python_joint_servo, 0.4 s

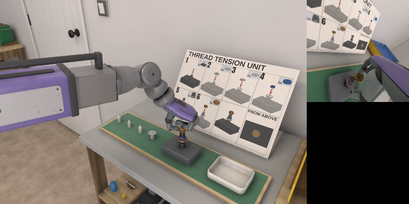R joints 8 85 78 -23 -56 40, 692 -138 100, -2 1 -100, 76 -65 -2, 3, tips 19 30 104, 18 64 105, 7 32 72, -8 28 66, -17 31 57. Torso joints 651. Base. Camera 239 -523 531, 58 66 -48, 75 -67 -3
arm.servo_j([0.142, 1.484, 0.078, -0.398, -0.974, 0.705])
arm.gripper.move(0.003)
arm.move_thumb(0.019, 0.030, 0.104)
arm.move_index(0.018, 0.064, 0.105)
arm.move_middle(0.007, 0.032, 0.072)
arm.move_ring(-0.008, 0.028, 0.066)
arm.move_little(-0.017, 0.031, 0.057)
torso.move(0.651)
base.move(0.000, 0.000, 0.000)

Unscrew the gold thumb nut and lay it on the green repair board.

arm.servo_j([0.317, 1.482, 0.088, 0.375, -0.941, -0.657])
arm.gripper.move(0.000)
arm.move_thumb(0.018, 0.043, 0.098)
arm.move_index(0.021, 0.049, 0.096)
arm.move_middle(0.007, 0.033, 0.070)
arm.move_ring(-0.008, 0.029, 0.064)
